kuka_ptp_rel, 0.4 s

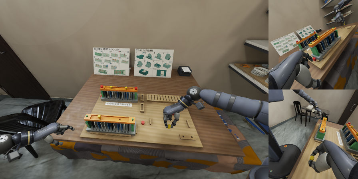R joints 67 73 -85 105 124 -65 -47, 373 -258 922, -42 12 -90, 29 96 0, 3, tips 15 33 124, 16 58 126, 6 45 63, -10 42 56, -22 42 51. L joints 3 78 -29 101 138 -38 -66, 435 315 882, 2 -43 -90, -69 65 -32, 47, tips 15 -4 124, 15 -88 126, 6 -43 74, -10 -40 66, -22 -39 59. Torso joints 719. Base. Head -10 41. Camera 133 -15 1438, 74 -13 -66, -18 -98 0

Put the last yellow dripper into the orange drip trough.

R: PTP_REL {A1 4.61, A2 -11.82, A3 1.13, A4 1.35, A5 -4.73, A6 2.80, A7 15.52}
R: GRIP(0.2)
L: PTP_REL {A1 -0.09, A2 0.06, A3 0.05, A4 0.05, A5 0.09, A6 0.03, A7 -0.07}
L: GRIP(46.7)
